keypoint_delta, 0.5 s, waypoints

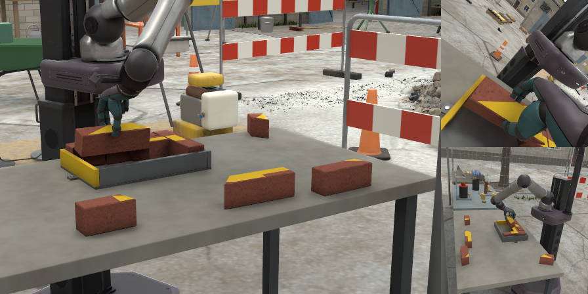R -279 426 1820, -11 98 18, -53 -21 82, 42, tips 16 18 124, 24 75 125, 7 75 126, -10 43 56, -22 41 51. Base. Camera 1340, 0 25 97, 100 0 0

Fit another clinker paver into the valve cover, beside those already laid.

R496537504492496512508503488t503534489i498483496m499483494r500500500l500500500 B500500500
